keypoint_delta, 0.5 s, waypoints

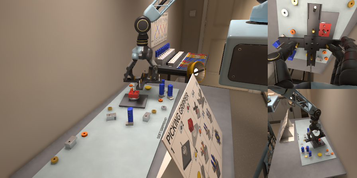R 37 343 897, -1 100 -1, -98 -1 20, 98, tips 0 -62 176, 30 95 176, 0 59 178, -30 102 174. Camera 505, -2 43 90, 100 4 0

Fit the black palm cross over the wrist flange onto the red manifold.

R456507479485500503512499493t500512500i500501499m500481499r500507495
